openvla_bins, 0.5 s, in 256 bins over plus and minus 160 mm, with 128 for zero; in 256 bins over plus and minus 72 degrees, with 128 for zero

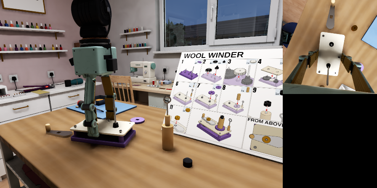R -126 95 596, 4 97 22, 32 -22 92, 99. Base. Camera 270, -4 -97 -22

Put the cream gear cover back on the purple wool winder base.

128 128 128 128 128 128 168 128 128 128
